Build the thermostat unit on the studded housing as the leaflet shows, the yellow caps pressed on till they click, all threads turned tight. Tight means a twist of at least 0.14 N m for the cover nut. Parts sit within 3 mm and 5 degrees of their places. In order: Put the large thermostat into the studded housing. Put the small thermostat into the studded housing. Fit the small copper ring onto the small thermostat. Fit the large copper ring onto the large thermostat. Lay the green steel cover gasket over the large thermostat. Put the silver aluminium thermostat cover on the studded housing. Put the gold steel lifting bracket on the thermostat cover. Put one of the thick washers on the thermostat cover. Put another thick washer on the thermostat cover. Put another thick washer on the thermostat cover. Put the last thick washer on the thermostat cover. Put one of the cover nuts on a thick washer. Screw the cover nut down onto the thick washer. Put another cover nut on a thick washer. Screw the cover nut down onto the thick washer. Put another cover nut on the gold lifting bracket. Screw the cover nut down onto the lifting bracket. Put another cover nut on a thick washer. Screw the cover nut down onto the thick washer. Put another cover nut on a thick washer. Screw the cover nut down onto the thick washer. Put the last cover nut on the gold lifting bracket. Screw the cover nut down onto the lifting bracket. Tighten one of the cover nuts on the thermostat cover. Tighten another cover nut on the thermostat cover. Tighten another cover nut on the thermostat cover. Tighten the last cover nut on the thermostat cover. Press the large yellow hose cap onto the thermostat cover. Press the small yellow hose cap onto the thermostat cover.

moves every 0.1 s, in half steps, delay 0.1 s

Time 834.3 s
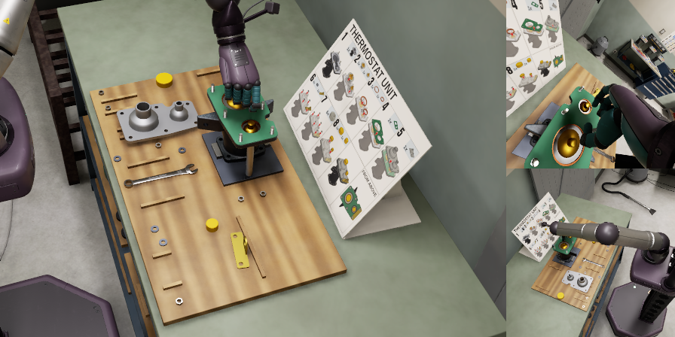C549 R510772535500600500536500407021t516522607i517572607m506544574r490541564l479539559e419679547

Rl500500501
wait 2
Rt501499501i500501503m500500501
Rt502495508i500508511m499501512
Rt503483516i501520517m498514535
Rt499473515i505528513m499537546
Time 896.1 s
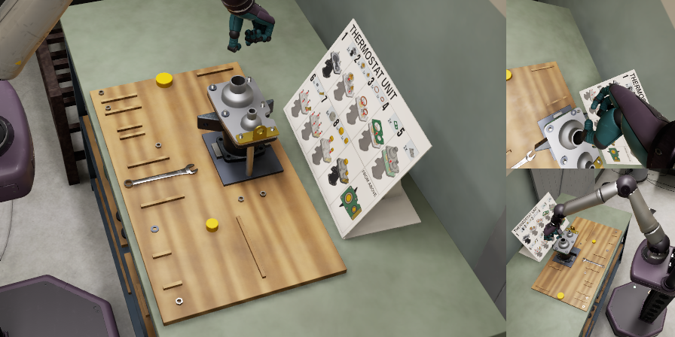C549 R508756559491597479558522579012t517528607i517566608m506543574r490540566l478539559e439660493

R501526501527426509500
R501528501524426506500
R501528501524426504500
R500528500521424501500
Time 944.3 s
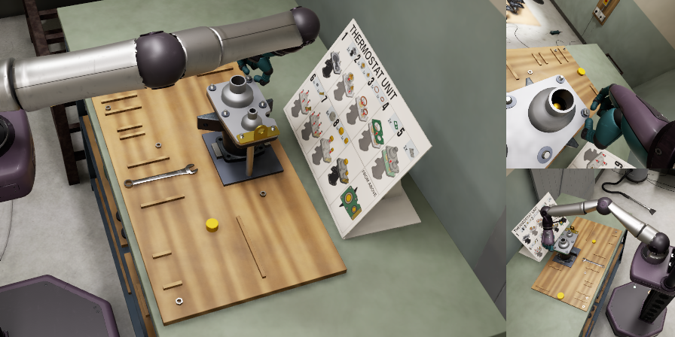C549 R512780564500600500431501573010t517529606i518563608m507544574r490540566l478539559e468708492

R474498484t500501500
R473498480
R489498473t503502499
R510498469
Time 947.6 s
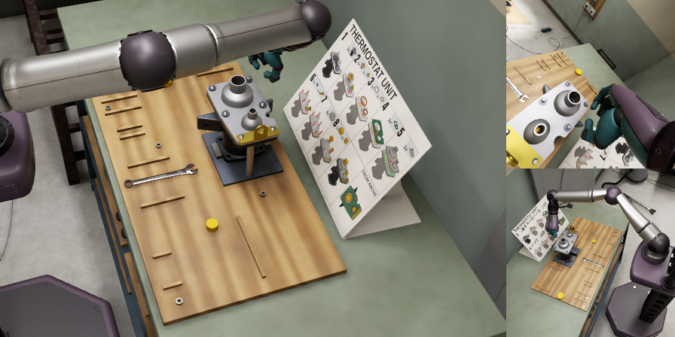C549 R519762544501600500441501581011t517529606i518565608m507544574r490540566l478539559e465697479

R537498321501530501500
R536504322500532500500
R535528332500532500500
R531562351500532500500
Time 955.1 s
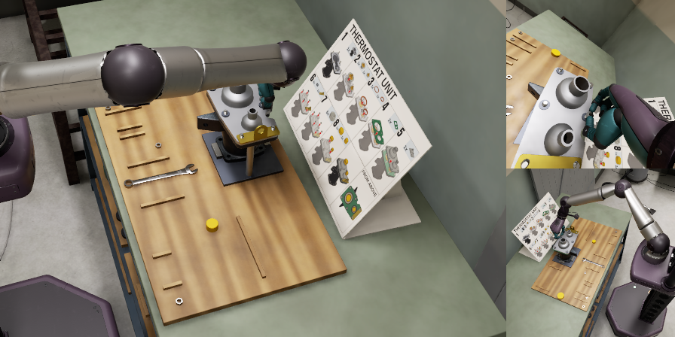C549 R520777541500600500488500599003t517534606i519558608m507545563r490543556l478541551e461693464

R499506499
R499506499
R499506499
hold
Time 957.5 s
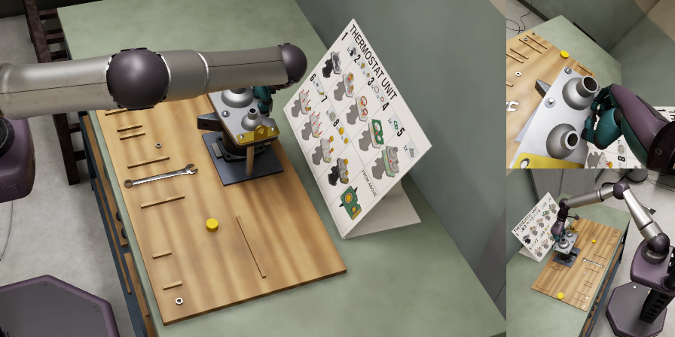C549 R518780541500600500477501597009t518530606i518564608m506543573r490541565l478539558e462695464

R522500494l501500501
R527500501r500500501
R523498511
R511498529t500499500
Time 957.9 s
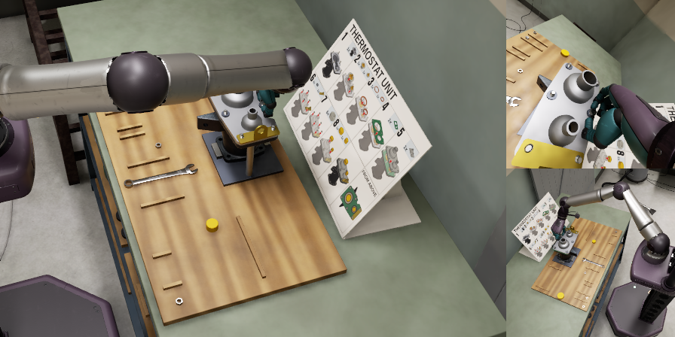C549 R521780539500600500477500597009t518531606i517566608m506543574r490540566l479539559e464697466

R493498534i501497499
R479498522
R472498504i500499500
R467498497
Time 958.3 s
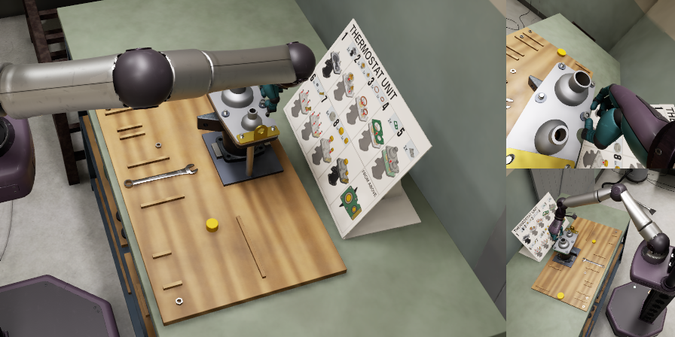C549 R521780543500600499477501597009t517529607i518563608m506543574r490541566l479539559e464697468

R471500490
R484498471t502502499
R502498466
R516498477
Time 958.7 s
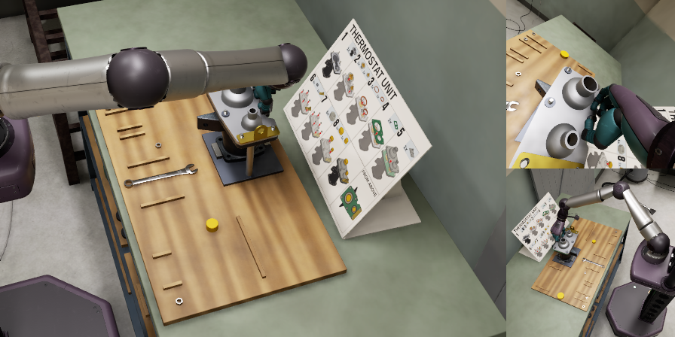C549 R517780541500600500477501597009t517529607i518563608m506543574r490541566l479539559e463695465

R522500494
R527500501
R524498509
R511500529t500499500
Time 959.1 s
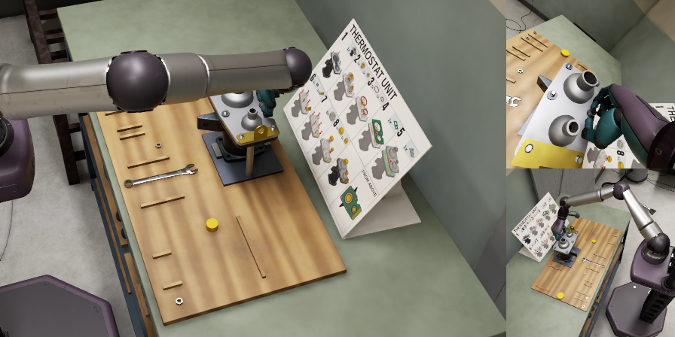C549 R521780539500600500477500597009t518531606i517566609m506544574r490541566l479539559e464697466

R493498534e506510517
R478498523e500498503
R472498504
R466498498t500501500
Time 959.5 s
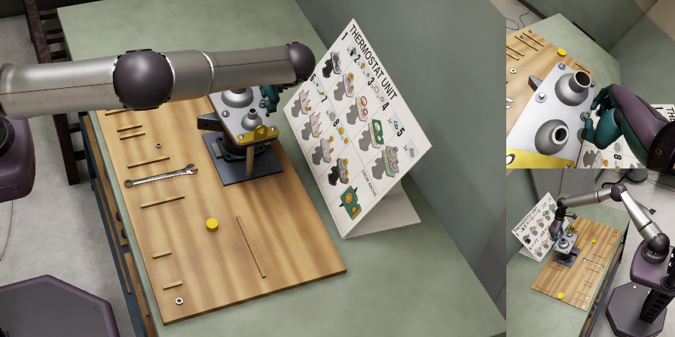C549 R521780543500600499477501597009t517529606i518564608m506543574r490541566l479539559e464697467

R471498490
R485498472t502502500
R503498467
R516498477
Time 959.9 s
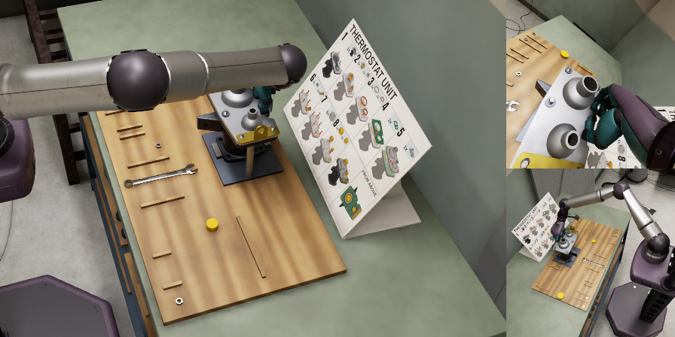C549 R517780541500600500477501597009t517530607i518564608m506543574r490541566l479539559e463695464

R522498494
R527498501t500499500
R523498511
R511500529
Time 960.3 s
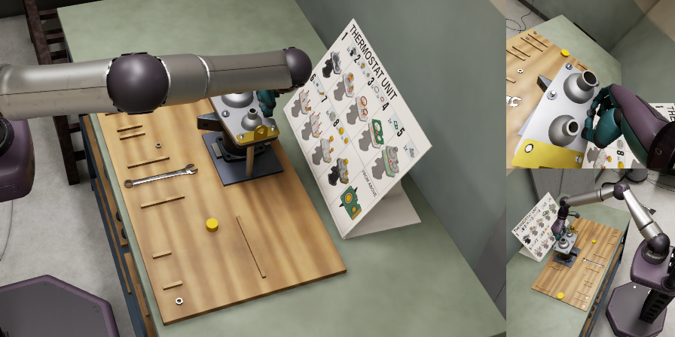C549 R521779539500600500477500597009t518531607i517566609m506544574r490541566l479539559e464698465

R493500534
R479498522
R472498504
R466498498
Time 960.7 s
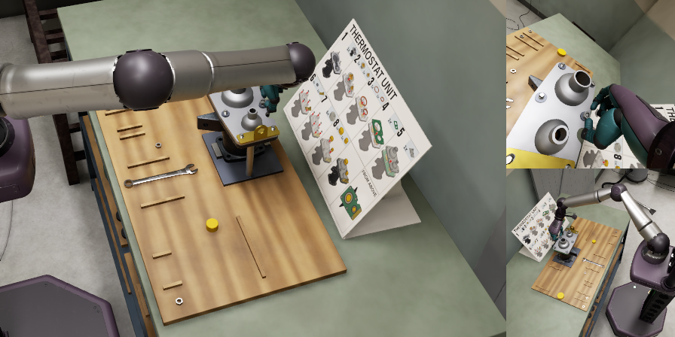C549 R521780543500600499477501597010t517529607i518564608m506543574r490541566l479539559e464697467

R471498490t501501499
R485498472
R502498466
R516498477
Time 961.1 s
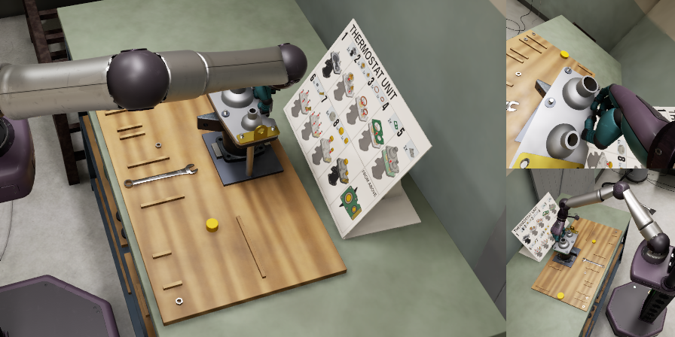C549 R518780540500600500477501597009t517530606i518564608m506543574r490541566l479539559e462695464

R523500497
R527500509
R524500509
R516500504
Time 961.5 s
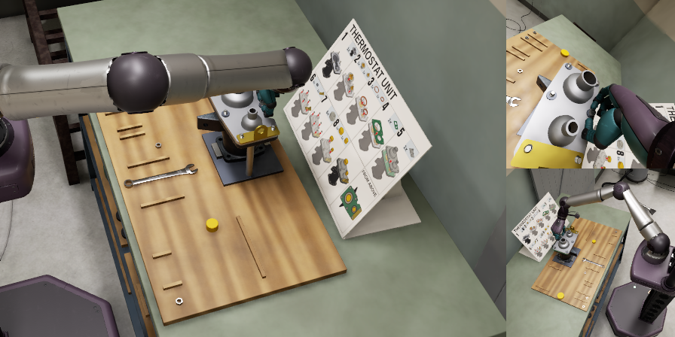C549 R520780540500600500477500597009t517530606i518565608m506543574r490541566l479539559e463697465

R504498501
hold
hold
hold
hold
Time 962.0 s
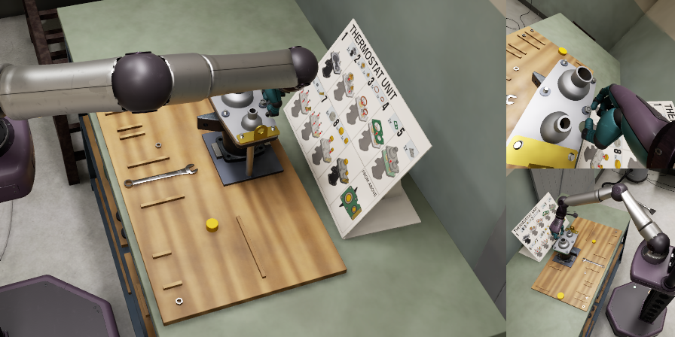C549 R523780540500600499477501597009t517530606i518564608m506543574r490541566l479539559e464698467

hold
R492498512
R487498523
R479498522
R478498509501498499500
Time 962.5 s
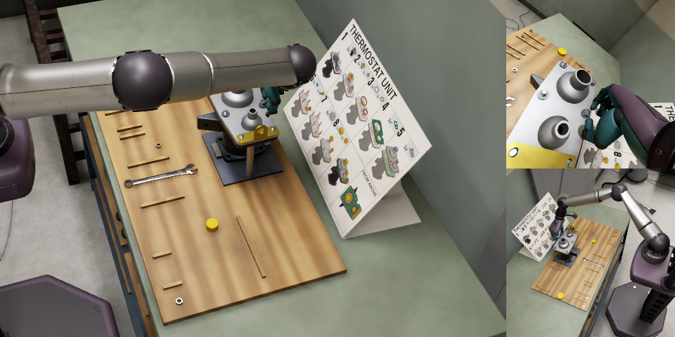C549 R521780543500600499477501597009t517530606i518564608m506543574r490541566l479539559e464698468

R473500499
R469500498
R480500484501500501500t502501500
R493498466
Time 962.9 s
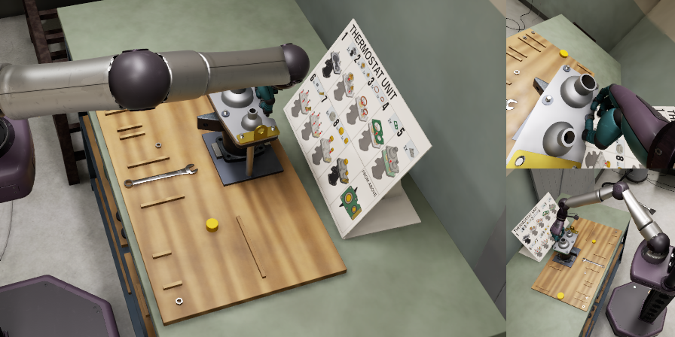C549 R518780542500600500476500597010t517529607i518564608m506543574r490541566l479539559e463696465

R512498470t501502500
R519498485t500501500
R525498499
R527498503
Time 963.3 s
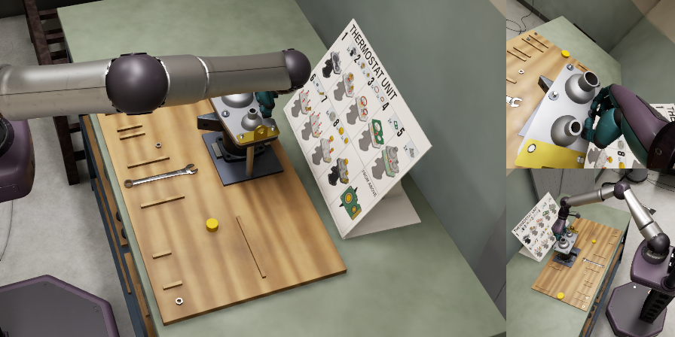C549 R520780539500600501476499597009t518531607i518565608m506543574r490541566l479539559e463697464

R518500519
R501500534
R485498530i500498499
R476498513i500499500
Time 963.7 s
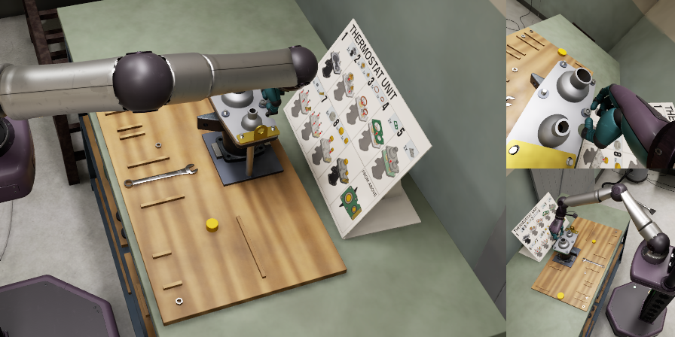C549 R522780542500600500477500597008t518531607i518564608m506543574r490541566l479539559e464699467

R470498499
R467498494t501501499
R475498480
R491498466t502502498
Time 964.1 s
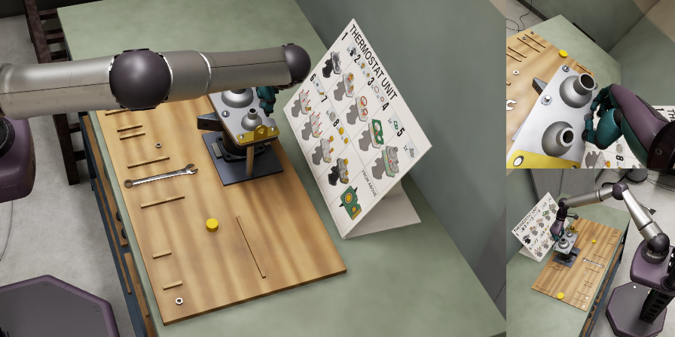C549 R518780542500600500477500597010t517529607i518564608m506543574r490541566l479539559e463696465

R509498470
R521500487
R527500498t500500501
R530500503i500499499
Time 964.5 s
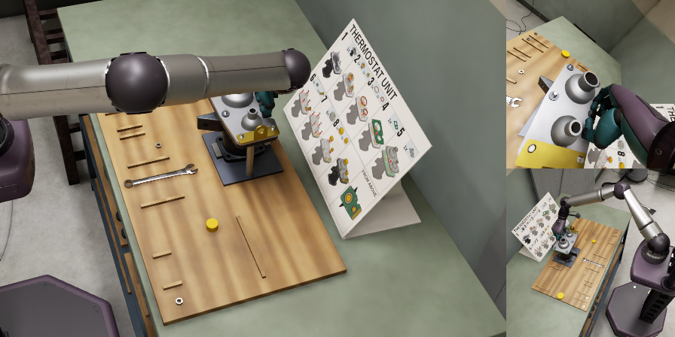C549 R519780539500600501476499597009t518531606i518564608m506543574r490541566l479539559e463696464

R518500519
R500500535e508512524
R483498530e502502510
R475498512
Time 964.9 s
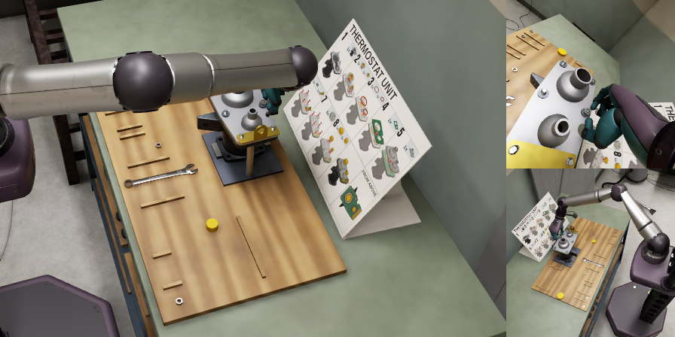C549 R522780542500600500477500597009t518530607i518564608m506543574r490541566l479539559e464699467

R472498498
R469498495t501501499
R477498481t502501499
R492498465t503502498
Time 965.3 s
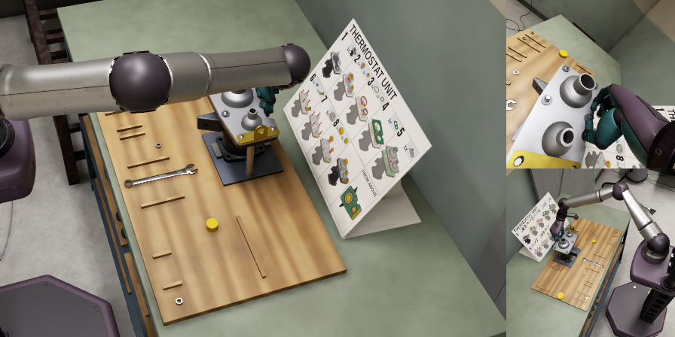C549 R518780542500600500477500597010t517529607i518564608m506543574r490541566l479539559e463696465

R509498470
R519498485t500501500
R525500499
R530500503t499500501
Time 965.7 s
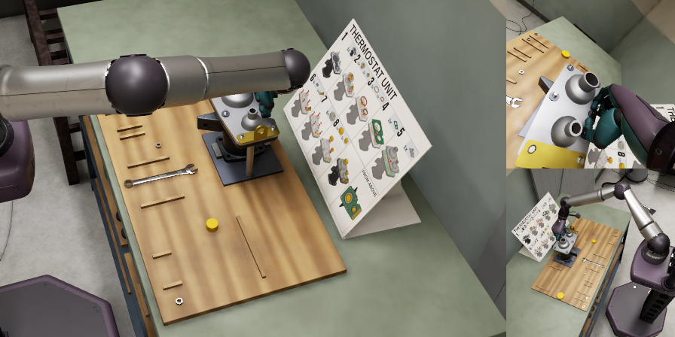C549 R520779539500600501476499597009t518531606i518565608m506544574r490541566l479539559e463697464

R519500518
R501498534
R484498532i500498500
R475498515i500499500
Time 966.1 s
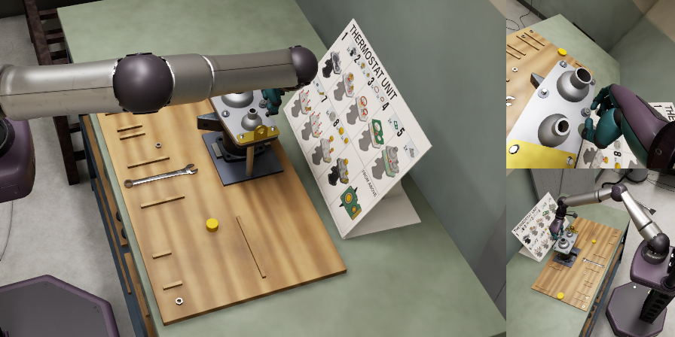C549 R522780542500600500477500597008t517530607i518564608m506543574r490541566l479539559e464699467

R470498499
R467498494
R478498479t503501499
R492498465t503502498
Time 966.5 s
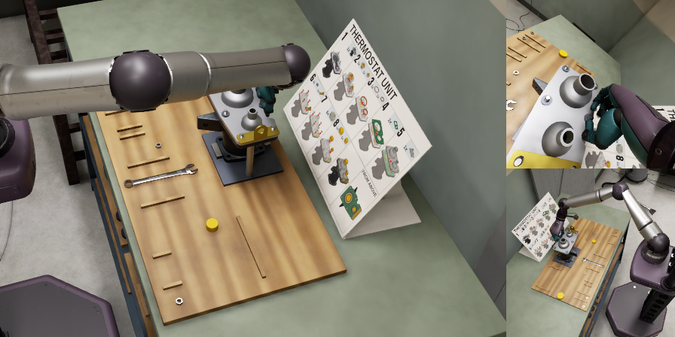C549 R518780542500600500477500597010t517529608i518564608m506543574r490541566l479539559e463696465

R509498470t502502498
R521500487t500501500
R526500505
R530500509
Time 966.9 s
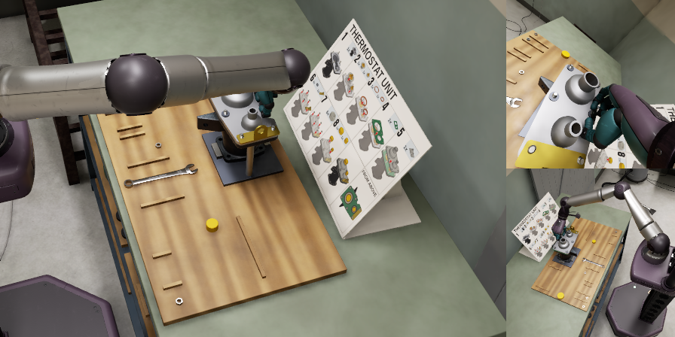C549 R520779539500600501476499597009t518531606i518565608m506544574r490541566l479539559e463697464

R521500506
hold
hold
hold
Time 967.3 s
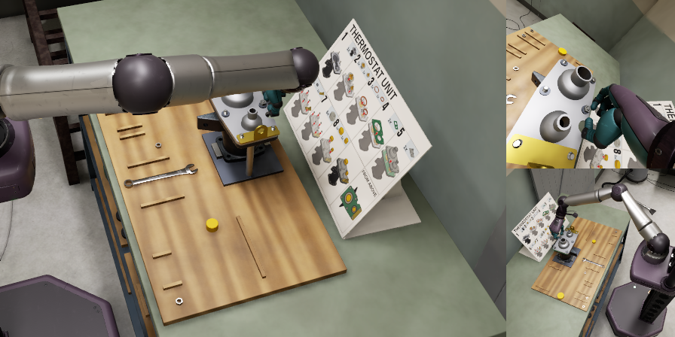C549 R523780540500600500477500597008t518531606i518564608m506543574r490541566l479539559e464699466

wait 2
R490498513
R485498524499500499500
R478498523
R476498511
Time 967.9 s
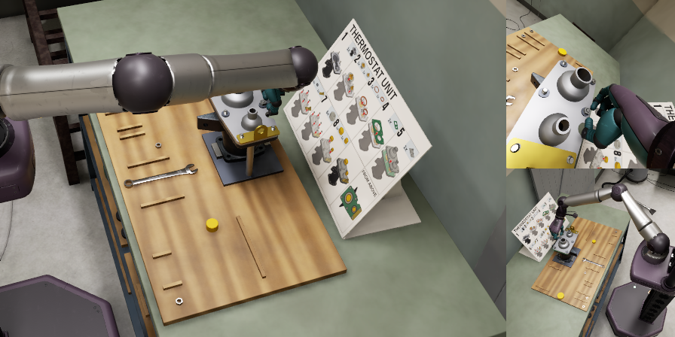C549 R522780542500600500477500597008t518531606i518564608m506543574r490541566l479539559e464699467

R473498502
R469500498t501501499
R478500482
R493498466t502502498
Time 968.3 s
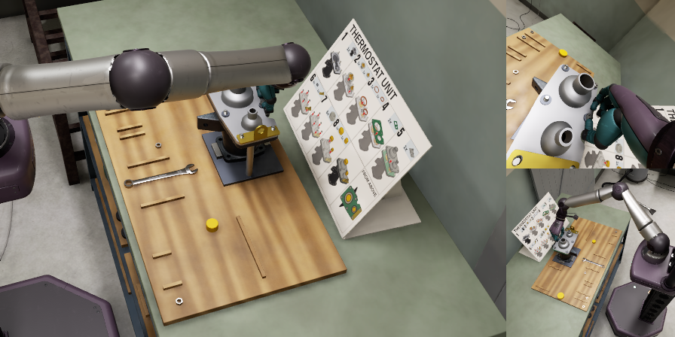C549 R519780542501600500477501597010t516529608i518564608m506543574r490541566l479539559e463696466

R512498470
R521498487t500501500
R525500499
R528500502
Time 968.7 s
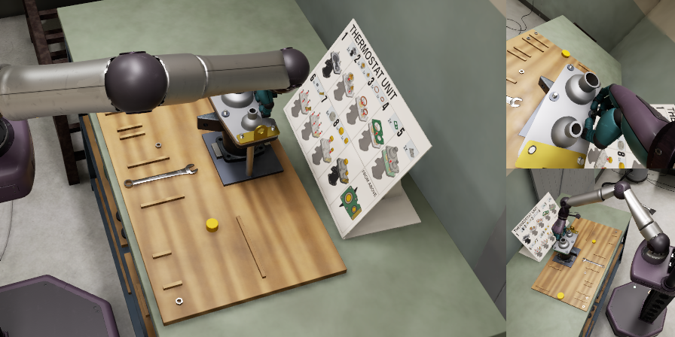C549 R519779539500600500476500597009t518530606i518565608m506544574r490541566l479539559e463697465

R516500518
R501498534
R484498532
R475498515
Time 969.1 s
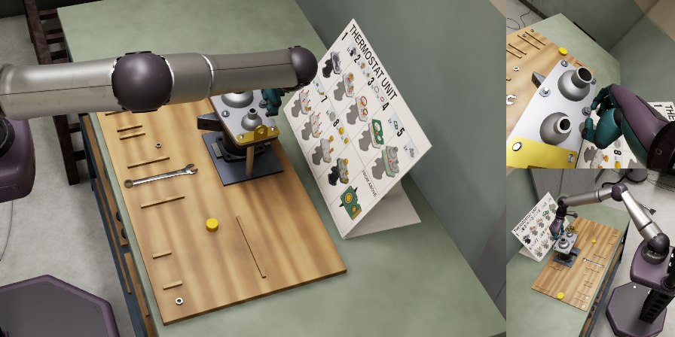C549 R522780541500600500477500597008t517531606i518564608m506543574r490541566l479539559e464698467

R469498498
R466500493
R475500480t504501499
R491500466t505502499
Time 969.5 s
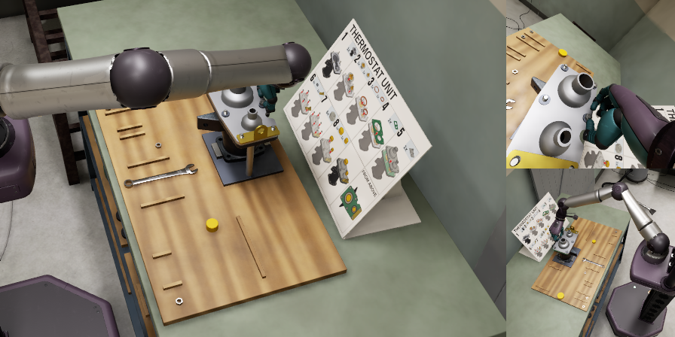C549 R519780542501600499477501597010t514529607i518564608m506543574r490541566l479539559e463696466

R510498471
R519498485t501500500
R525498499t499500500
R528500502
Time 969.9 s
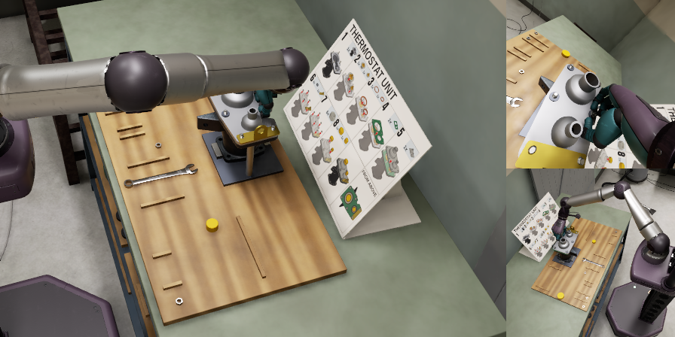C549 R519780539500600500476500597009t519531606i518565608m506544574r490541566l479539559e463697465

R518500519
R501500534
R484498532
R476498513e497494494
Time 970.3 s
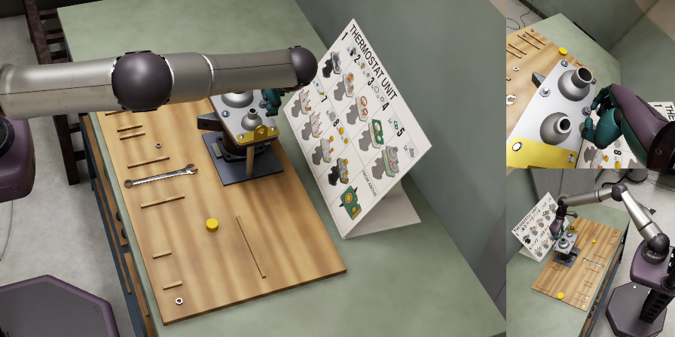C549 R522780542500600500477500597008t518531606i518564608m506543574r490541566l479539559e464698468

R469498498e494490480
R466498495
R474498481
R491498466t503501499
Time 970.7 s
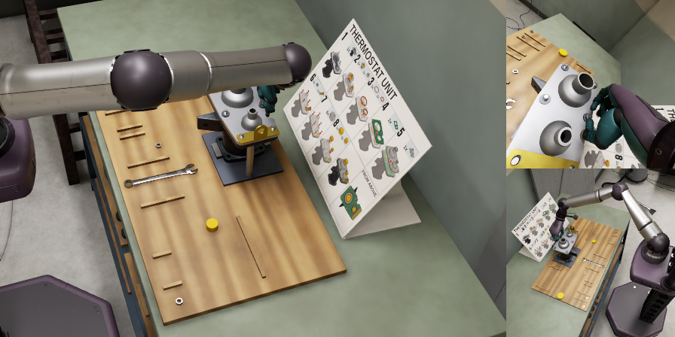C549 R519780542501600499477501597010t516529607i518564608m506543574r490541566l479539559e463696465

R509498470t502501499
R521498487t500500499
R525500499t499500500
R530500503
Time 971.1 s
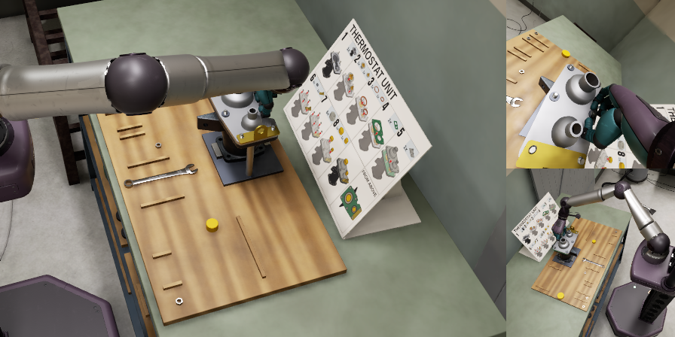C549 R519779539500600500476500597009t518530606i518565608m506544574r490541566l479539559e463697464

R518500519
R501498534
R484498532
R474498514
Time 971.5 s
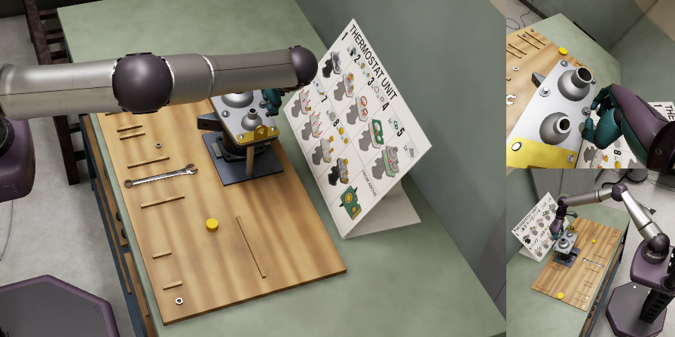C549 R522780542500600500477500597008t517530606i518564608m506543574r490541566l479539559e465698468

R469498498
R466500495
R475500480t504501500
R491498466t504501499
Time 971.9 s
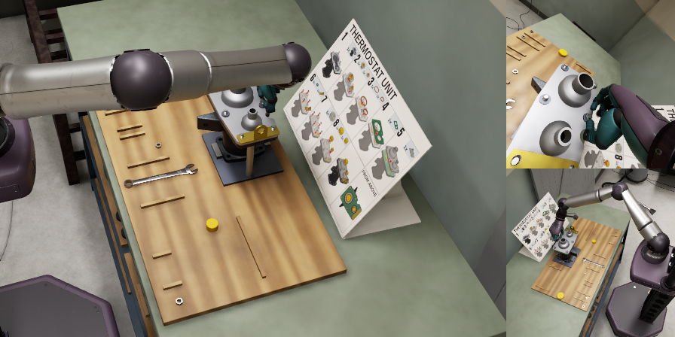C549 R519780542501600500477501597010t516529607i518564608m506543574r490541566l479539559e463696465

R510498471
R521498487
R526500505t499500500
R530500509
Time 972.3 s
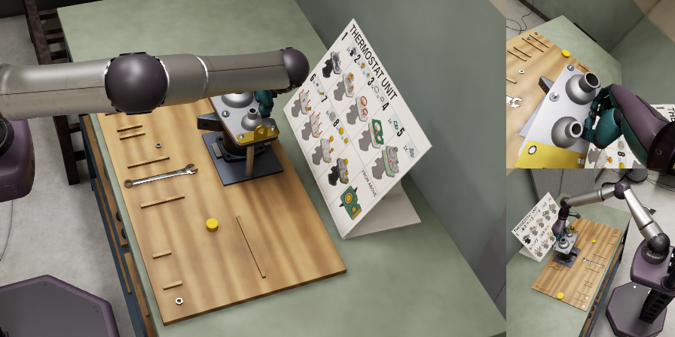C549 R519779539500600500476500597009t519530606i518565608m506543574r490541566l479539559e463696464

R521500506
hold
hold
hold
